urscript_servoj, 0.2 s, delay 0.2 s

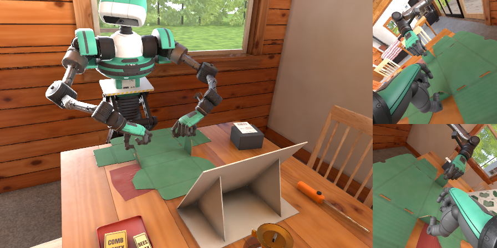R joints 59 30 -46 72 90 -77 -67, 556 -94 67, 2 12 -99, -1 99 12, 26, tips 15 21 105, 16 79 108, 6 44 74, -10 41 66, -22 39 59. L joints 68 38 -64 73 106 -68 -68, 554 108 68, 1 -13 -99, -1 99 -13, 26, tips 15 -21 105, 16 -79 107, 6 -44 74, -10 -40 66, -21 -39 59. Torso joints 223. Base. Camera 1428 -318 607, -80 40 -44, 43 90 4
servoj([1.0236, 0.5172, -0.8101, 1.2576, 1.5765, -1.3378, -1.1659]) # right
rq_move(187) # right
set_thumb([0.015, 0.021, 0.105]) # right
set_index([0.016, 0.079, 0.108]) # right
set_middle([0.006, 0.044, 0.074]) # right
set_ring([-0.010, 0.041, 0.066]) # right
set_little([-0.022, 0.039, 0.059]) # right
servoj([1.1797, 0.6558, -1.1125, 1.2734, 1.8434, -1.1801, -1.1865]) # left
rq_move(187) # left
set_thumb([0.015, -0.021, 0.105]) # left
set_index([0.016, -0.079, 0.107]) # left
set_middle([0.006, -0.044, 0.074]) # left
set_ring([-0.010, -0.040, 0.066]) # left
set_little([-0.021, -0.039, 0.059]) # left
set_torso([0.223])
set_base([0.000, 0.000, 0.0000])

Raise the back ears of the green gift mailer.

servoj([0.9034, 0.4302, -0.7006, 1.1340, 1.7519, -1.2688, -1.3870]) # right
rq_move(180) # right
set_thumb([0.015, 0.016, 0.106]) # right
set_index([0.015, 0.078, 0.108]) # right
set_middle([0.006, 0.043, 0.074]) # right
set_little([-0.021, 0.039, 0.060]) # right
servoj([1.0390, 0.5838, -1.0143, 1.1540, 2.0644, -1.1200, -1.4370]) # left
rq_move(179) # left
set_thumb([0.015, -0.016, 0.106]) # left
set_little([-0.021, -0.039, 0.060]) # left
set_torso([0.221])
set_base([0.000, 0.000, 0.0001])
